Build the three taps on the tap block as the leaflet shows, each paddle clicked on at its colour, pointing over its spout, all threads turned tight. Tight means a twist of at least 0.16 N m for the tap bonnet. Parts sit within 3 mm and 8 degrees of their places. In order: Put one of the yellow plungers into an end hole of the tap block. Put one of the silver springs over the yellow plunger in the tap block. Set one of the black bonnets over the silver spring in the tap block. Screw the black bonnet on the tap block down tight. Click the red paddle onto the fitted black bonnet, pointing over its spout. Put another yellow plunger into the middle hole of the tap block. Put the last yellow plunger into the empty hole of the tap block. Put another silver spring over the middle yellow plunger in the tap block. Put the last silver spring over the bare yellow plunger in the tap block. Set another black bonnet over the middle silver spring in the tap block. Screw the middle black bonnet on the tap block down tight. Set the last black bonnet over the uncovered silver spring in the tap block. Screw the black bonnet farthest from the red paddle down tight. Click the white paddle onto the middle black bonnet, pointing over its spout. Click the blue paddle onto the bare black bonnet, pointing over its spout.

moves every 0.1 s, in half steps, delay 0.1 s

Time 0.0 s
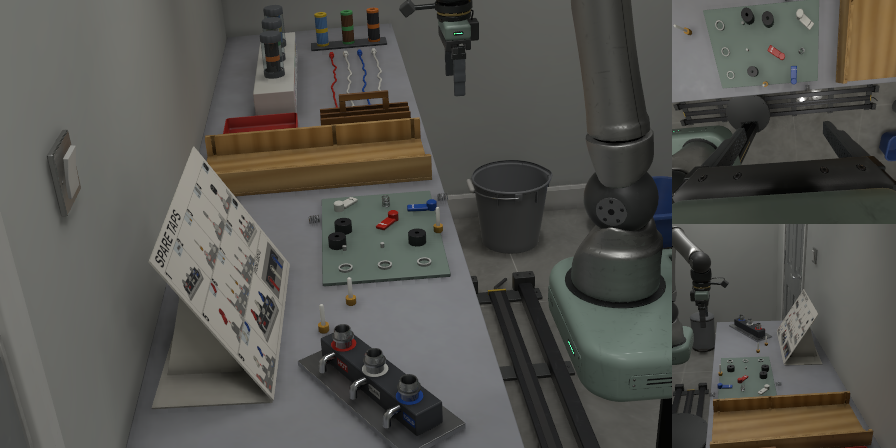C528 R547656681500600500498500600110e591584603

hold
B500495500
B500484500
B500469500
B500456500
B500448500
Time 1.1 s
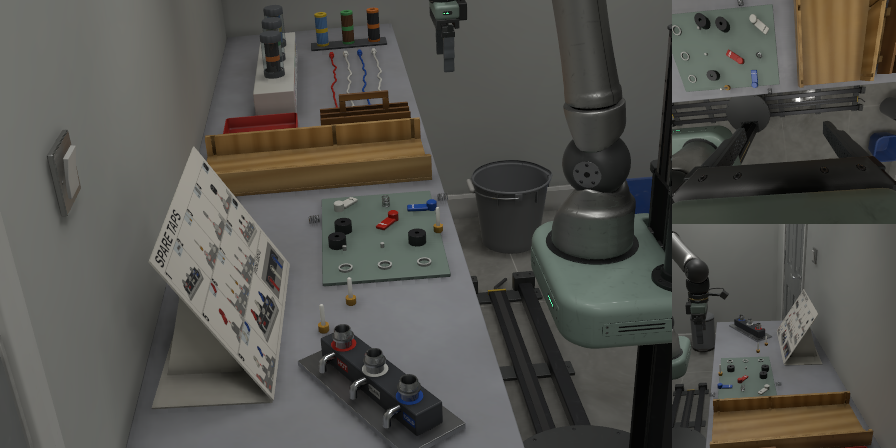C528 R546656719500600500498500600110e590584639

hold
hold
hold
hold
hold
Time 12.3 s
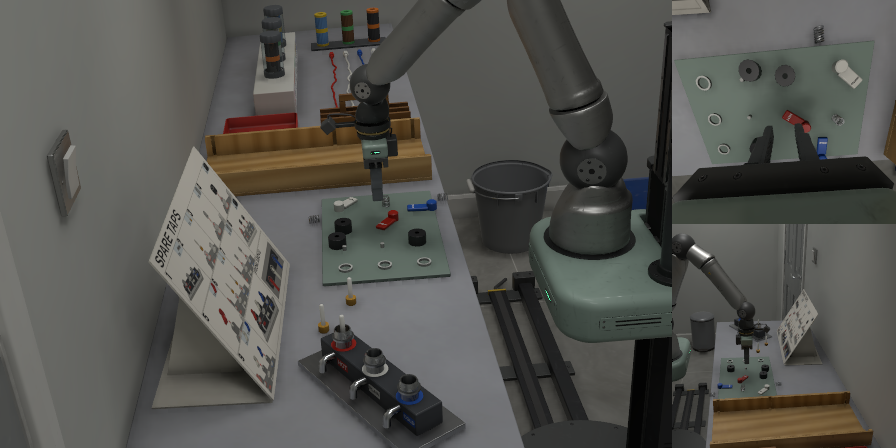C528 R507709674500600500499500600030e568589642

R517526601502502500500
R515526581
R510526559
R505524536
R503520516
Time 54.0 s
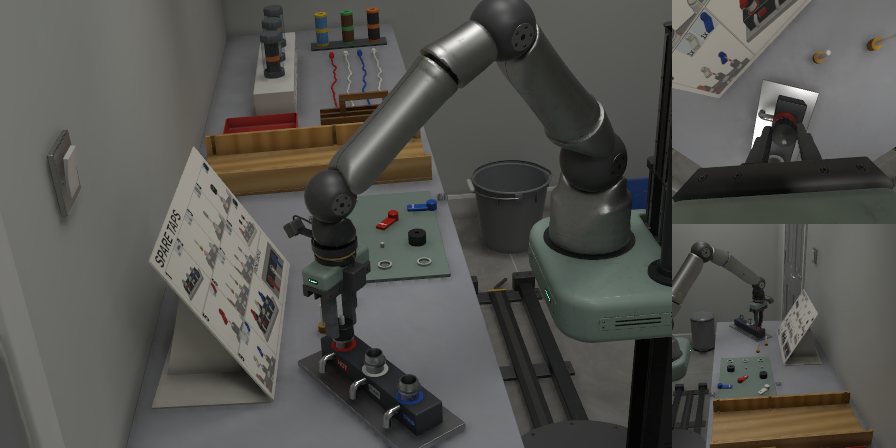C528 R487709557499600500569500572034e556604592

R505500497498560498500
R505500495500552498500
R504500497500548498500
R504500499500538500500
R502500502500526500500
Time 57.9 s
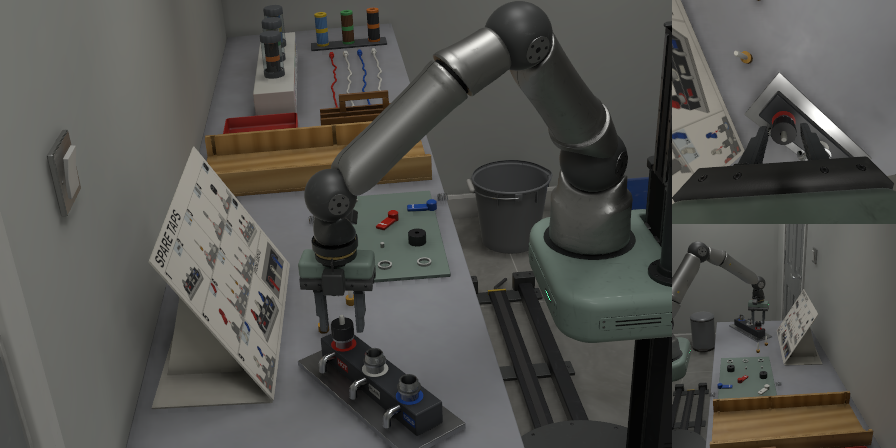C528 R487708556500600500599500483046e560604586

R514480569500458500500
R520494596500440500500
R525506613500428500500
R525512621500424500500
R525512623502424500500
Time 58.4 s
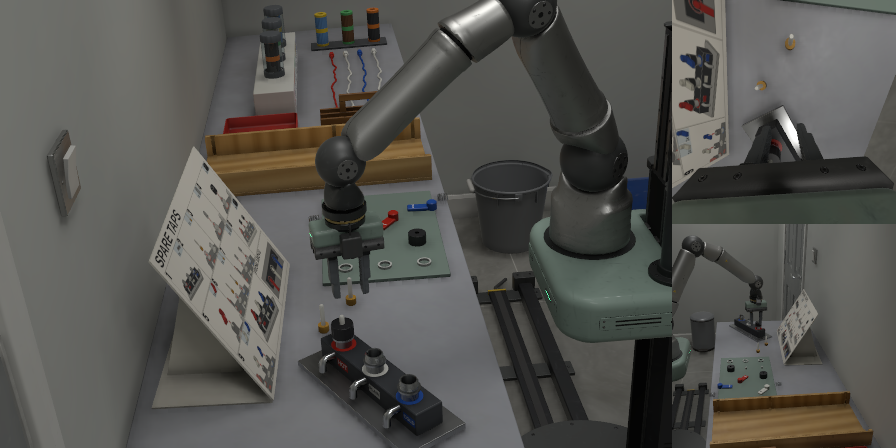C528 R492704577500600500596500527036e564595600

R527514623502424500500
R527514623500424498500
R525512623500424498500
R525512623502422500500
R525512621502422500500
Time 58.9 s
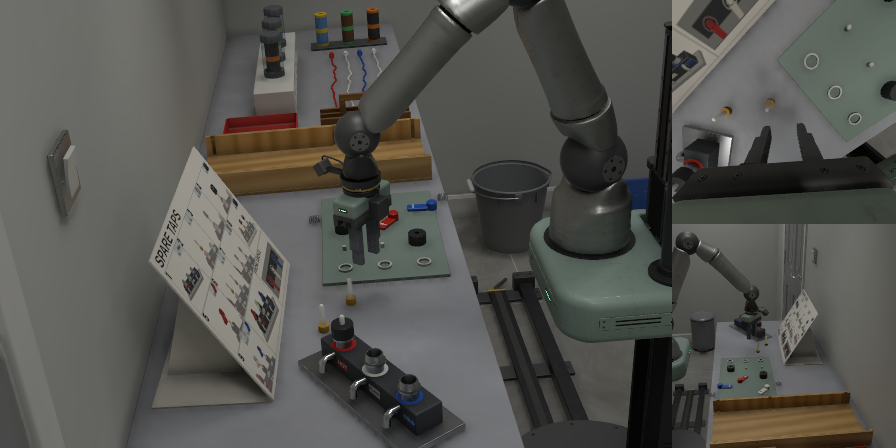C528 R499708612500600499553500585036e567590618

R525514621500424500500
R525514621500424500500
R527512623502422500500
R525512621502422500500
R525514621500422500500
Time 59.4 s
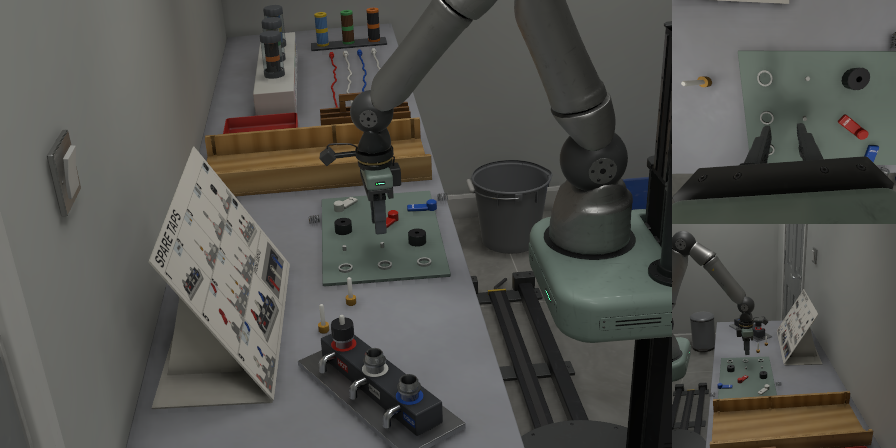C528 R506711646500600500482500598036e568588632

R524514616500424500500
R521514604502428500500
R517516584502442500500
R513520565500460500500
R510522539500480500500
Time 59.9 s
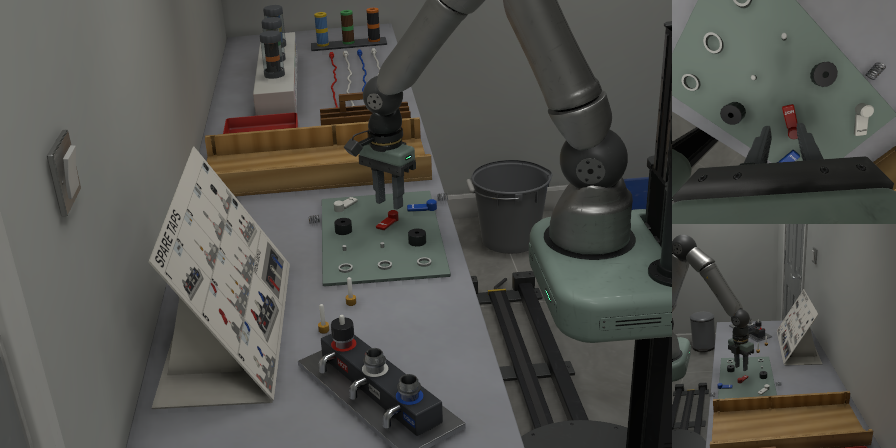C528 R512715676500600500424500566036e566591645

R504520518
R499512504
R500504500
R500500500
hold
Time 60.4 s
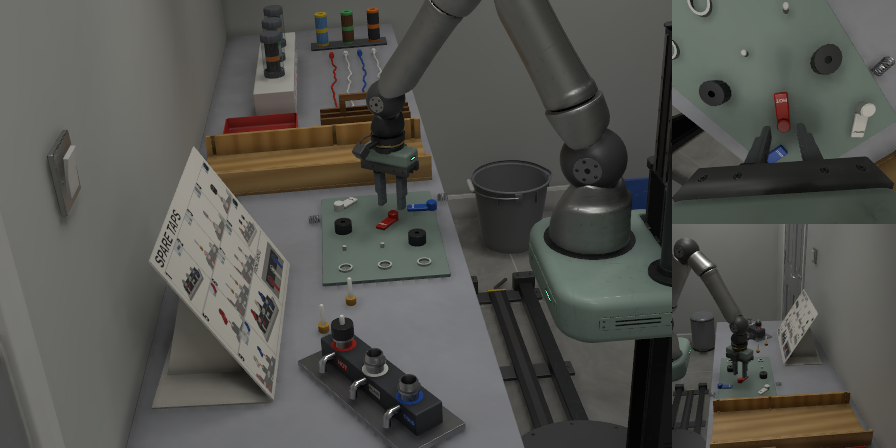C528 R514719681500600500419501559036e563592649

hold
hold
R500514500500498500500
R500528500
R500528500
R502520500
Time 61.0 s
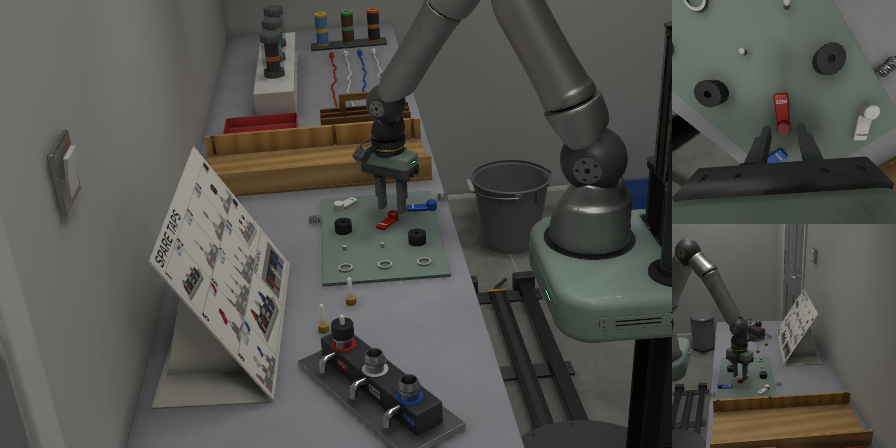C528 R513722681500600500418500558036e561594650

R502510502
hold
hold
R500500500500500500464
hold
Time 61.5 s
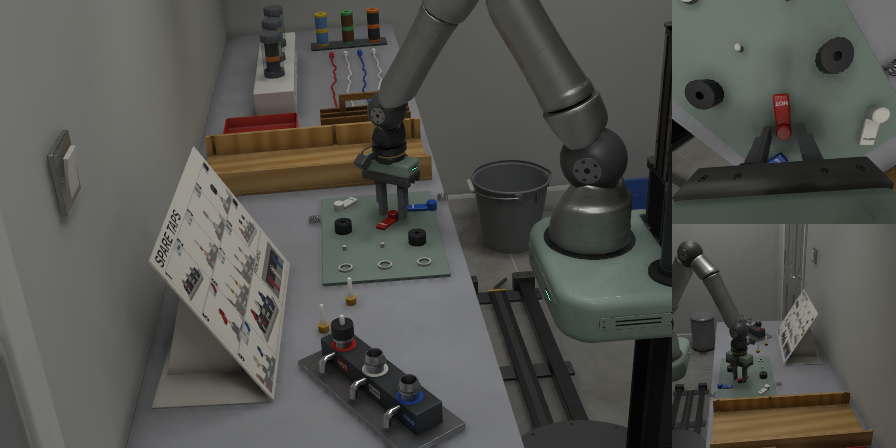C528 R514725682500600500418500558036e560595652

hold
hold
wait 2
R500482498
R498464490
R491456455500504500500
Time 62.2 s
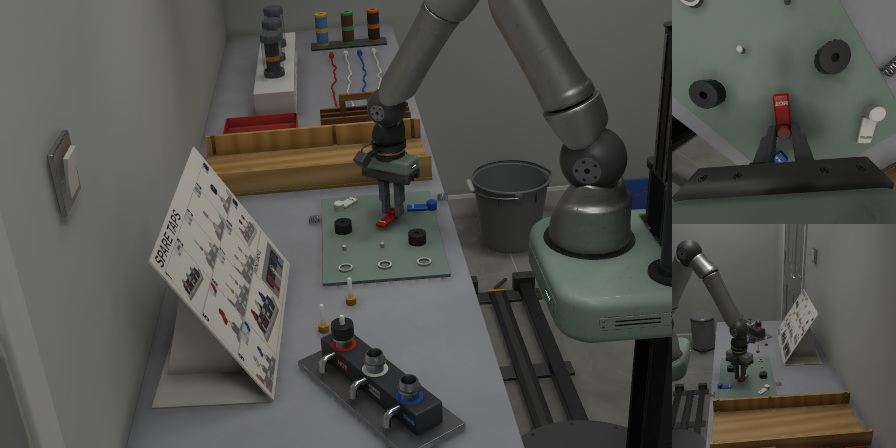C528 R514722681500600500419500558021e561594651

R481460416500508500500
R476466393500508500500
R476474384500510500500
R476478382500510500500
R475480380500510500500
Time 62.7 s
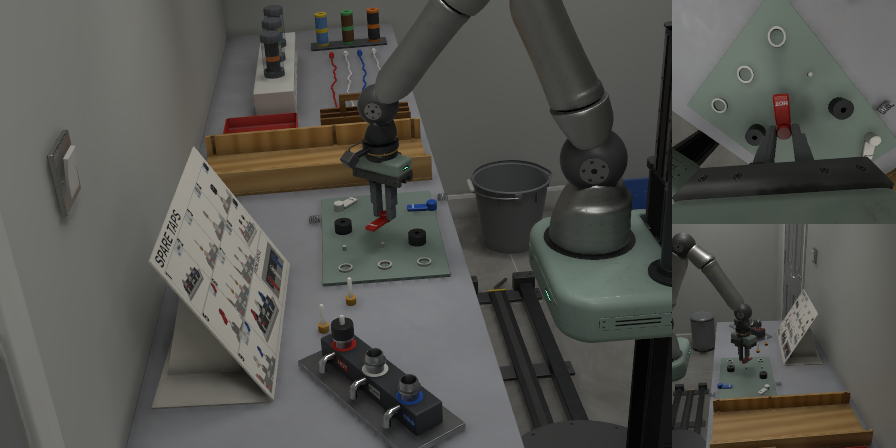C528 R508713655500600501423500564021e568589639

R474480383498510500500
R474480383498510500500
R474478383500510500500
R474478381500508500500
R475480380498508500500
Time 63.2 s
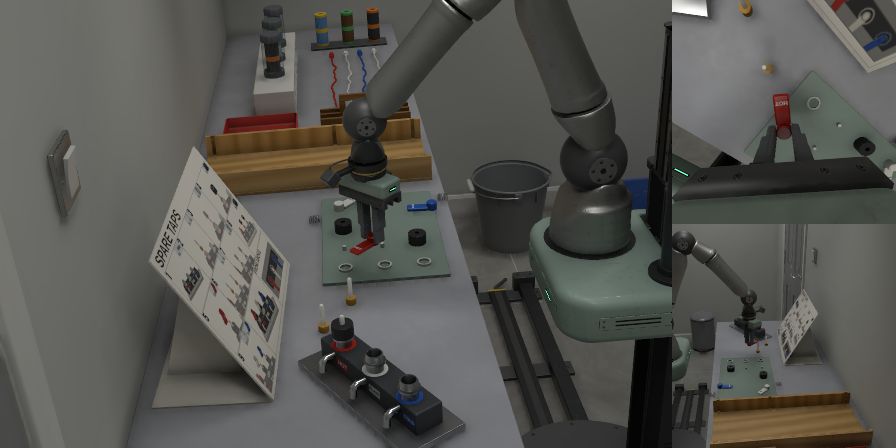C528 R501707622500600501430499571021e569588628

R476480384498510500500e487508458
R474478383500510500500
R474478381500510500500
R474480383498510500500
R474480385498510500500
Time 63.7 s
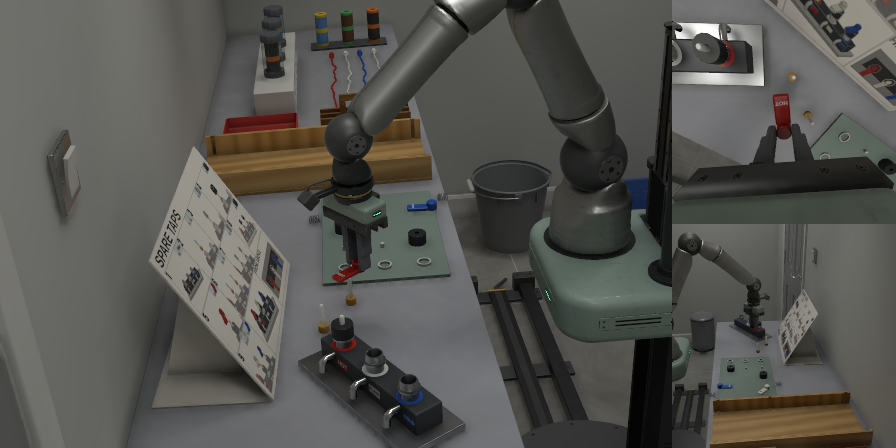C528 R494701589500600501437500577021e565591617

R477480386500510500500
R478484394500510500500
R482488412498508500500
R484494432498506500500
R489504457
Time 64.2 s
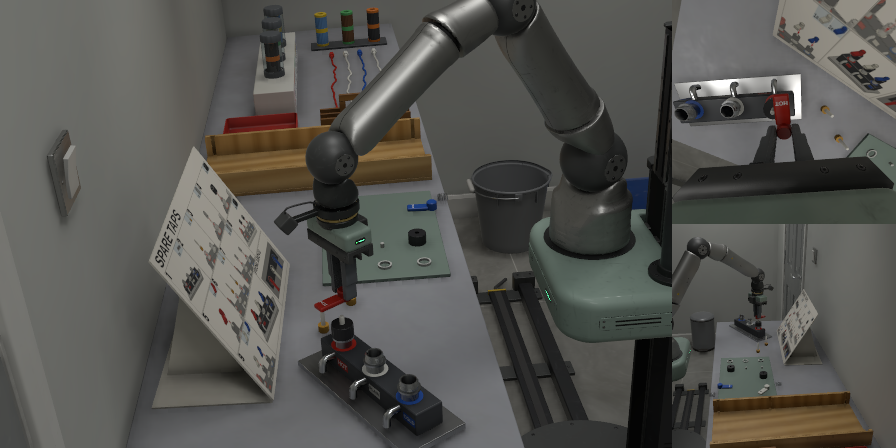C528 R488697561501600500444500583021e557597605

R496512478
R499508494
R500506498
hold
R500502500
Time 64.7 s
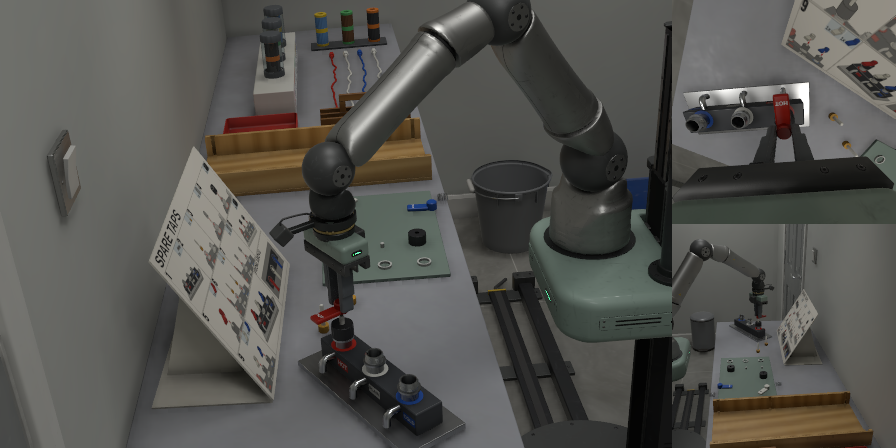C528 R487699556500600500444500583021e555600601

hold
hold
R500512502
R500522502
R500526500500502500500
R500526500
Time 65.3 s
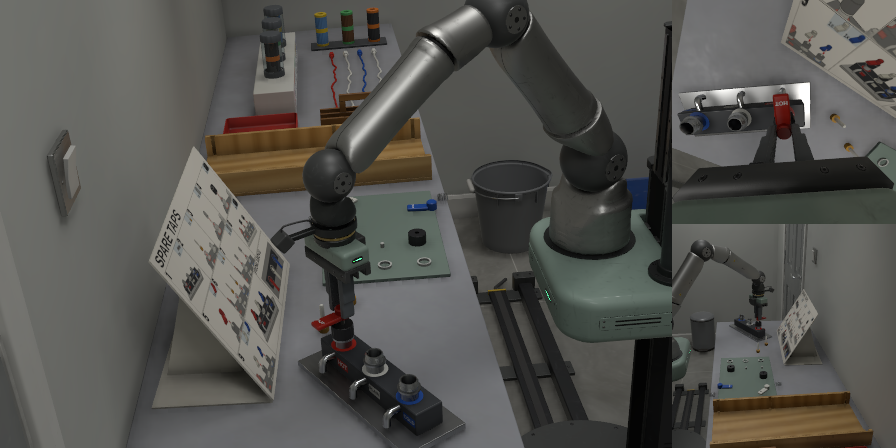C528 R487702557500600500444500583021e554601601

R500526500
R502524500
R502530500
R502536500
hold
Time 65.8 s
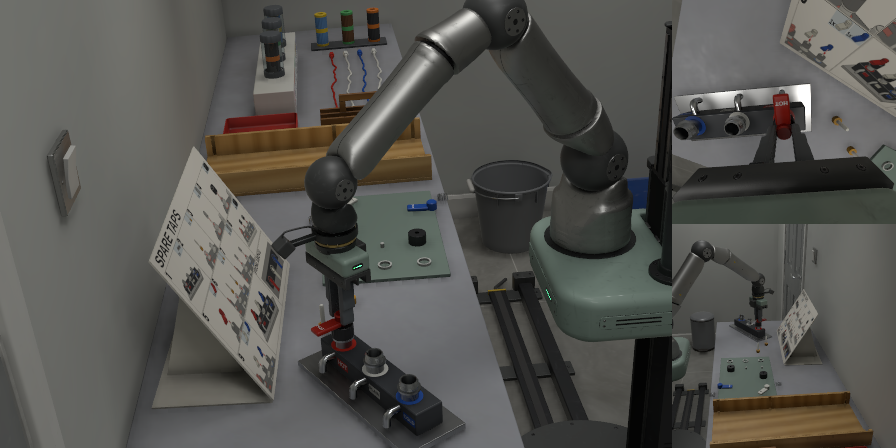C528 R487704556499600499445500584021e553601600

R502536500502500498500
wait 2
R502524500
R502514500
R502506500
R502498500
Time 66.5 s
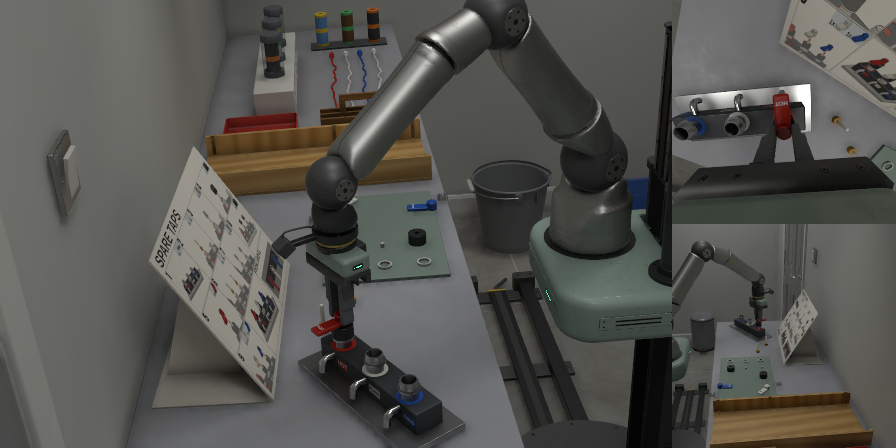C528 R487704556499600499445500584021e553601600

R502496500
hold
hold
R500500500500500500500
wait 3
R500500500500500500513
hold
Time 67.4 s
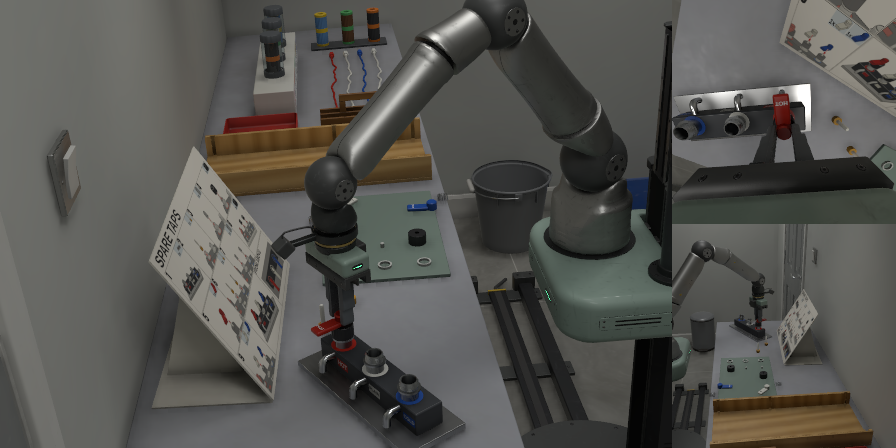C528 R487704556499600500445500584021e553601600

hold
hold
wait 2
R502484500
R501470504502500498490
R492466528
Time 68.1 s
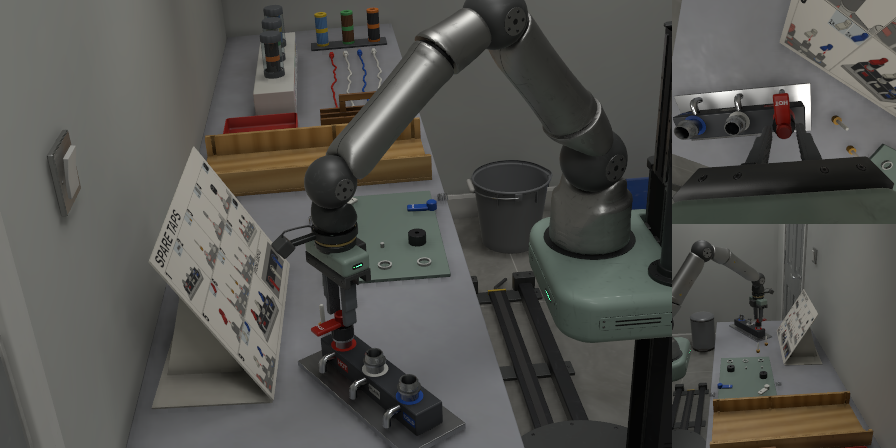C528 R487703556499600500445500584034e554601601

R481476555
R475504577500502500500
R472532583
R475542579
R479540568
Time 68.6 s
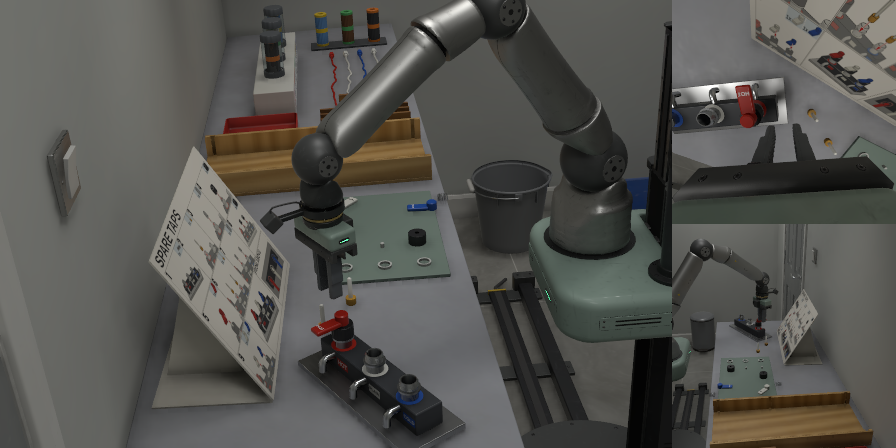C528 R482701572500600500446500584024e553599607

R484538550500502500500
R487536537
R494526522
R498518509
R500510502
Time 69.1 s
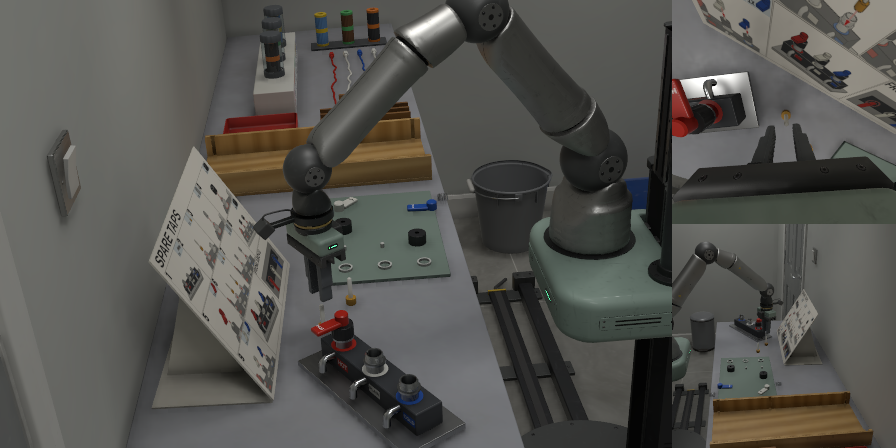C528 R478711585500600500447500584024e548601611

R500506500
hold
hold
hold
R500510500
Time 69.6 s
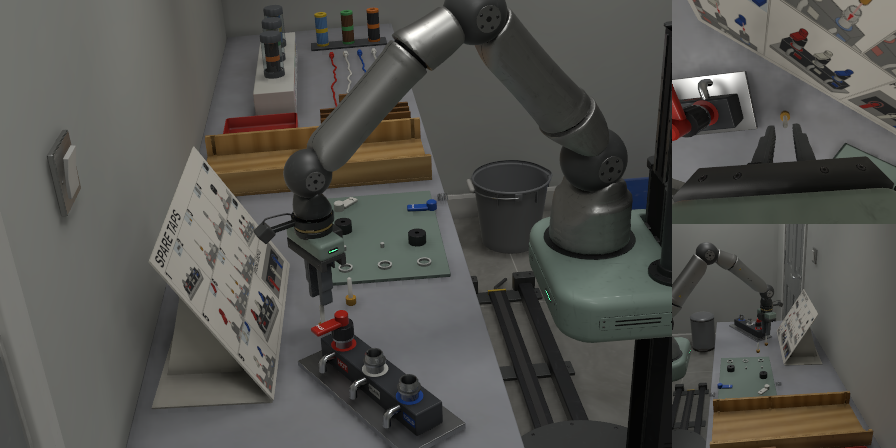C528 R478713585500600500447500584024e547602611

R500520500
R500530502
R500534502
R498528502
R500516502
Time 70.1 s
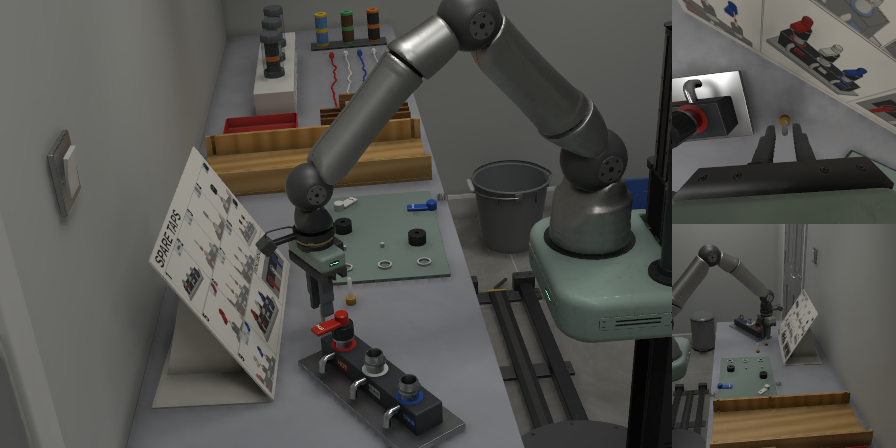C528 R478719586501600500447500585024e545604610

R500506500
hold
hold
R500500500500500500476
hold
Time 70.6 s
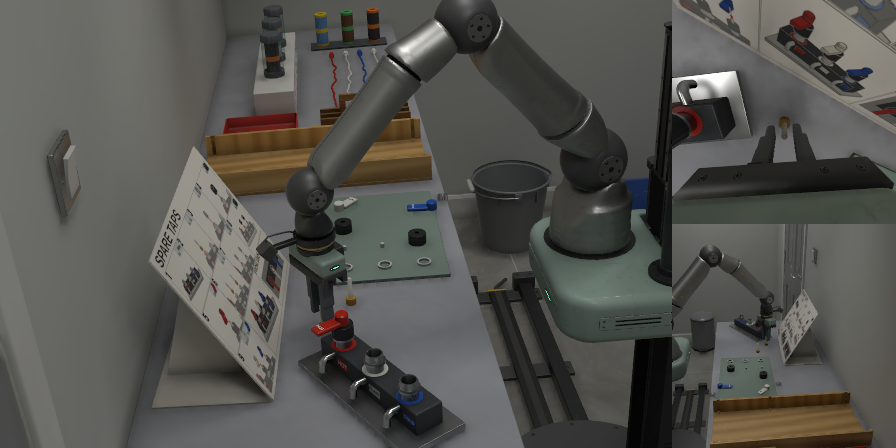C528 R478721586500600500447500584024e544605610

hold
hold
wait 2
R500480500
R502456498
R507426484
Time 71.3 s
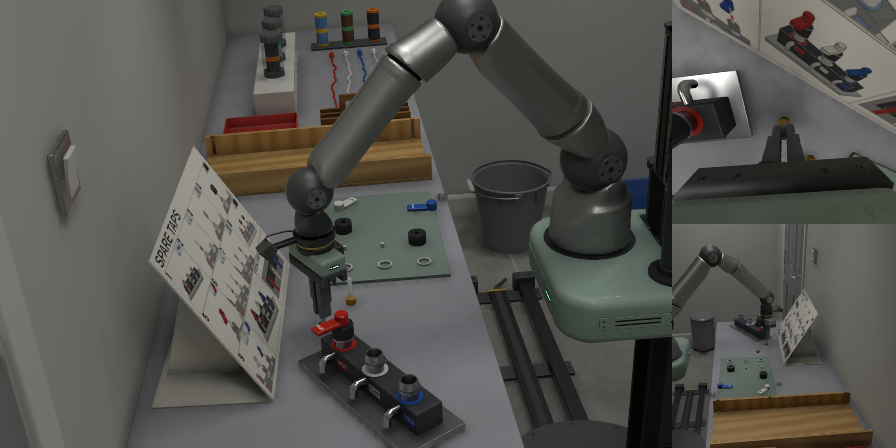C528 R478719586500600500447500585007e545604610

R514404467
R527402441
R536416419
R543436403
R546450397
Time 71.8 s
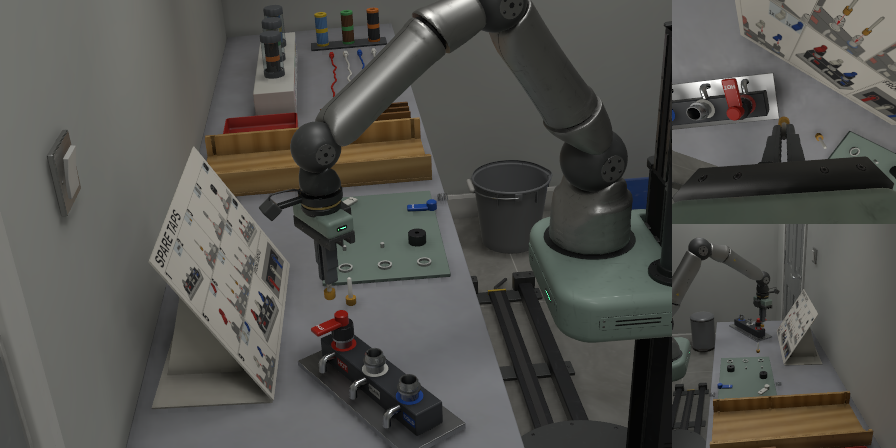C528 R484696573500600500447500584007e556597609

R546458395
R545466399
R540490414
R531516430
R519538453
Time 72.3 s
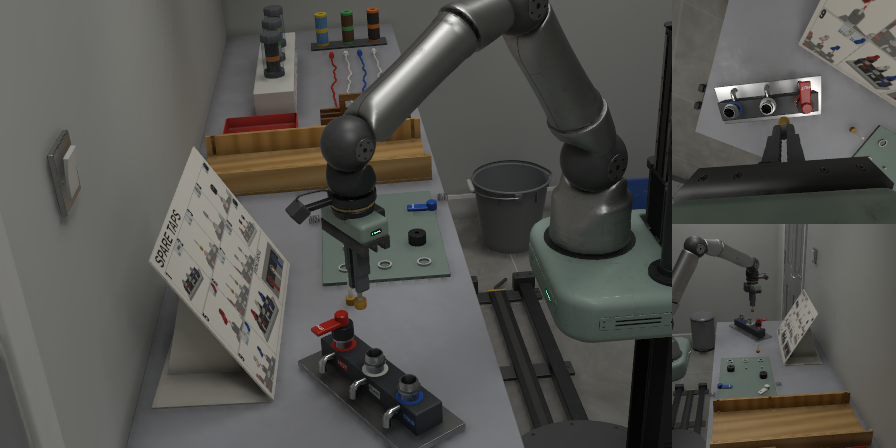C528 R496686546500600501447500585007e561597600

R511550475
R506544491
R502530498
R500516500
R500508500
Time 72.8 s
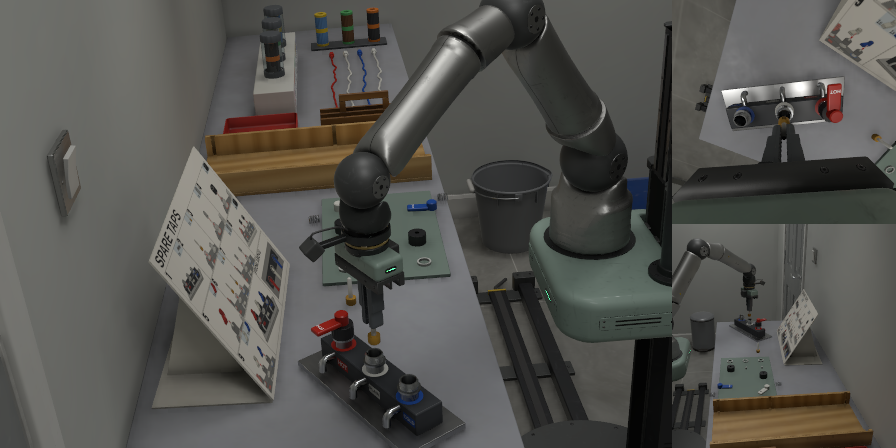C528 R499696539500600500447500585007e559600595

R500504500
hold
hold
hold
R500512500
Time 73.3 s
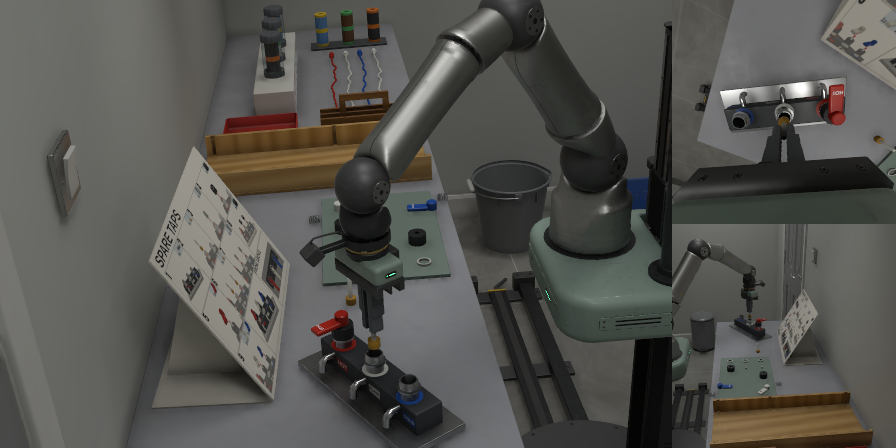C528 R499698539500600500447500585007e558601595

R500526500
R500536500
R500540500
R500534500
R500520500
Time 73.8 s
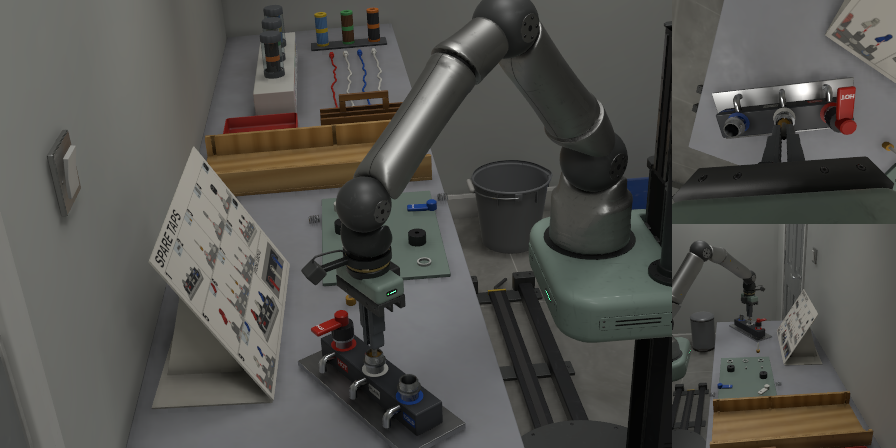C528 R499706539500600500447500584007e556603593

R500508500
hold
hold
R500500500500500500513
hold
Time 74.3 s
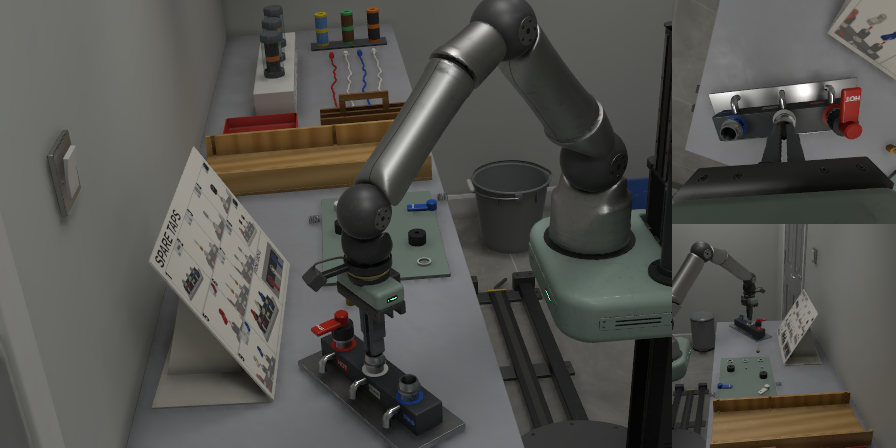C528 R499708539500600500447500585009e556603593

hold
hold
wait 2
R500482500
R499460506500500500504
R496436529
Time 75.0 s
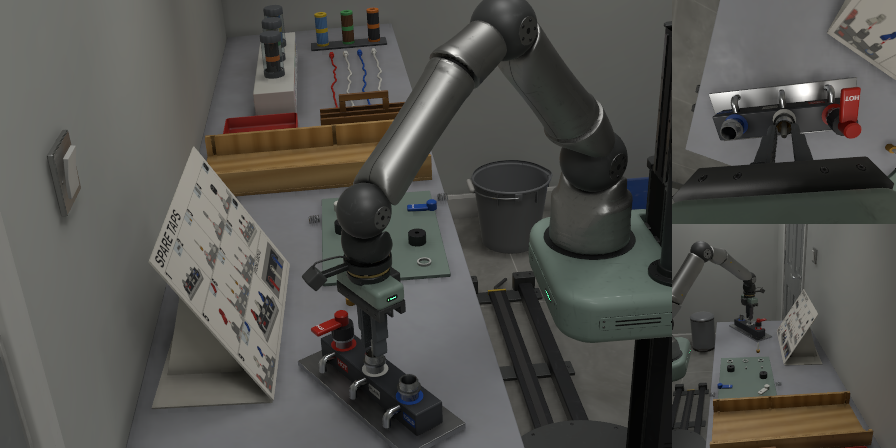C528 R499706539500600500447500584020e556603593

R492428559
R488460592
R485502613500502500500
R484524620
R486530619500502500500
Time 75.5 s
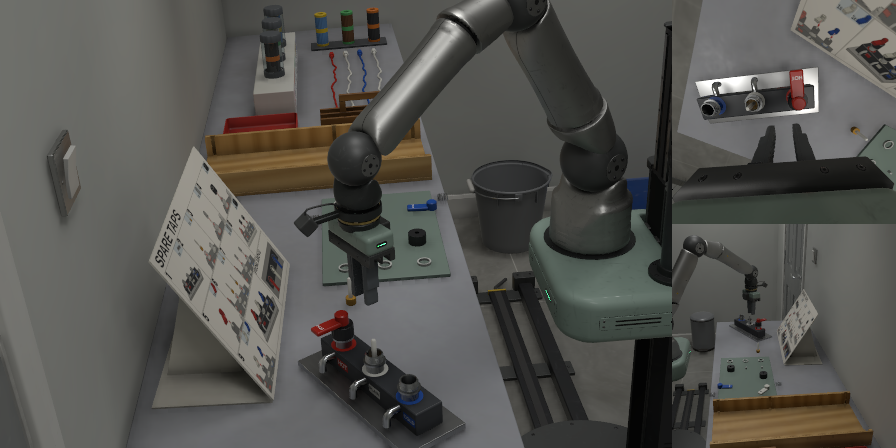C528 R496695558500600500447500585024e562595605

R484532620
R484532620502502500500
R485532613
R486532603500502500500
R489532584
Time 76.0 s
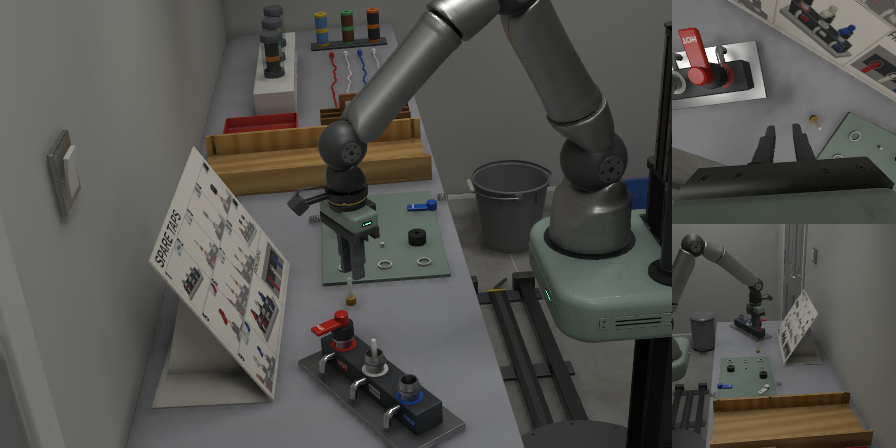C528 R492704591500600500448500586024e561593616

R492530563500502500500
R495526536e488508500
R497522515
R499514504
hold
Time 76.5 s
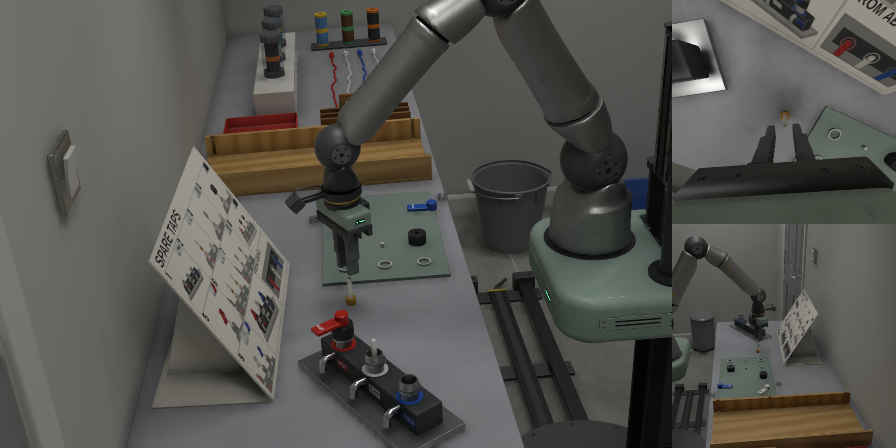C528 R490712606500600500449500586024e557594620

R500500500
hold
hold
hold
R500510500
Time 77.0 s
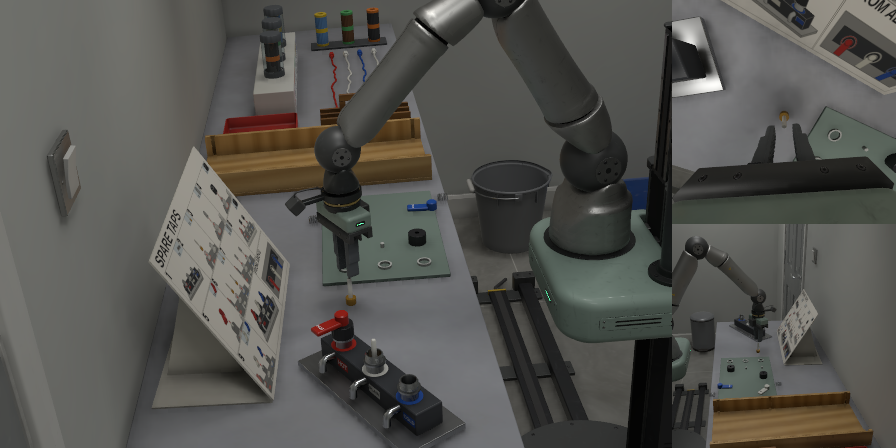C528 R490712606500600500449500586024e557594620

R500522500
R500532500
R502534500
R502526500
R500516500
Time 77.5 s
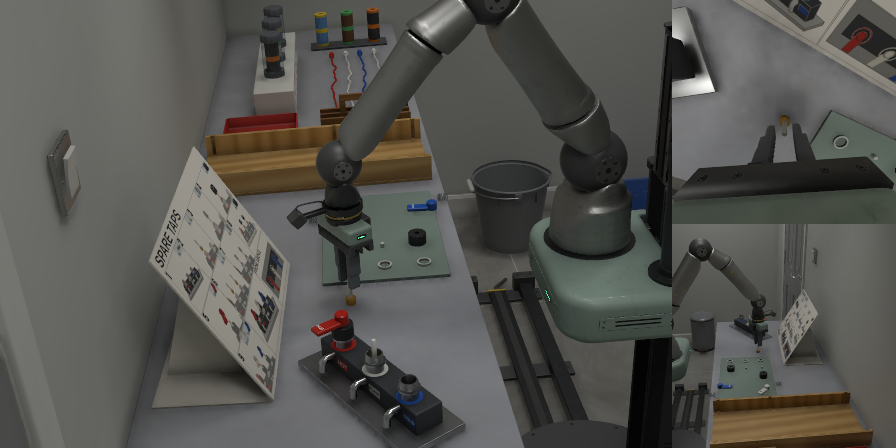C528 R490719606500600500449500586024e553597619

R500508500
hold
hold
R498500500500500502476
hold
hold
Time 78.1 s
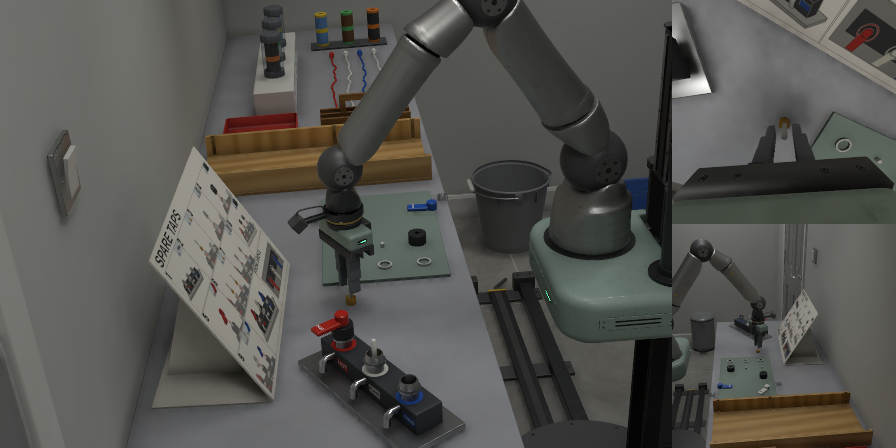C528 R490721606500600500449500586010e552597618

hold
hold
hold
R502480498
R504462489
R511454455
